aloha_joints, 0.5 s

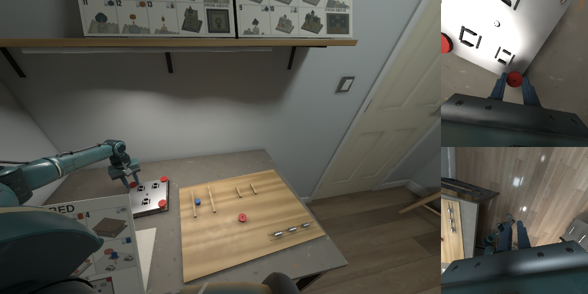R joints 101 102 -86 120 -85 104 -132, 286 -467 281, 0 -1 -100, -50 -86 1, 12. L joints 47 72 -63 66 85 -72 42, 417 579 46, 0 0 -100, -77 64 0, 32. Torso joints 446. Base. Camera 112 29 591, 77 27 -58, 33 -94 0
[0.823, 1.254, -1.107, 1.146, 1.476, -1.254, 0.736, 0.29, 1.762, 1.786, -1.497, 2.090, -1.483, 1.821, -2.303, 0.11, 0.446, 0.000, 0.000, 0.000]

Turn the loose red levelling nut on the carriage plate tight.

[0.839, 1.259, -1.137, 1.150, 1.484, -1.240, -0.324, 0.20, 1.761, 1.786, -1.498, 2.090, -1.484, 1.818, -2.304, 0.11, 0.447, 0.000, 0.000, 0.000]
